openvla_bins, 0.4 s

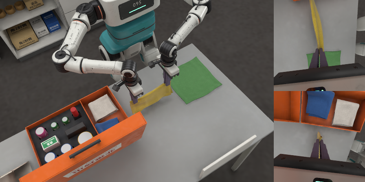R -12 47 1311, 8 55 83, -51 -69 51, 5. L 159 -45 1355, 8 55 83, -51 -69 51, 5. Base. Camera 1253, -8 -55 -83

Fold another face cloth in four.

128 128 127 128 128 128 10 128 128 128 128 128 128 10 128 128 128
